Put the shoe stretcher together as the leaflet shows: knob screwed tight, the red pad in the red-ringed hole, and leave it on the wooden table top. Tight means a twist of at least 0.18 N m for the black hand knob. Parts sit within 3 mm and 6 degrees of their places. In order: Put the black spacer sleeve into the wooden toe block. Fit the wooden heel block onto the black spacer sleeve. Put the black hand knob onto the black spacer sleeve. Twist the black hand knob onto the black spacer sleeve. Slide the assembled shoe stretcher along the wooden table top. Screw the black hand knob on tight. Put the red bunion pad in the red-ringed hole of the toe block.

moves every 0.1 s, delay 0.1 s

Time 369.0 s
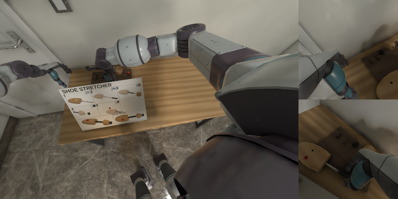C563 R433679366513588455479547586028t522534654i529583655m506583655e544585363 L356660370520598502509500400097t521501654i530384655m506383655e349555243

R501506497t500506500i500494500m500494500
R501504499t500506500i500494500m500494500
Rt500506500i500494500m500494500
Rt500504499i500497499m500498499
Rt501512496i500492497m500495498
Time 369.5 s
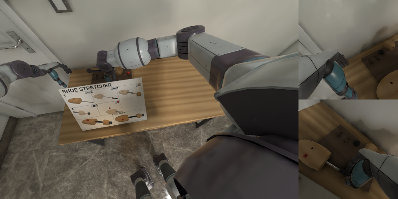C563 R434681365513588455480547586014t522540654i529575655m506575655e544587362 L356660370520598502509500400097t521501654i530384655m506383655e349555243

Rt502520493i500487496m500493497
Rt502522492i500486495m500492497
hold
Ri500486495
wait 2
R495500499
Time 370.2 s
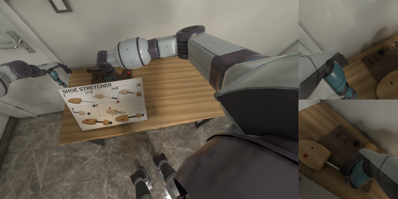C563 R434681365513588455480547586010t522543653i530573654m505574654e544587362 L356660370520598502509500400097t521501654i530384655m506383655e349555243

R490500497
R483500495501501500500e483499500
R478499494
R475499494
R475500495
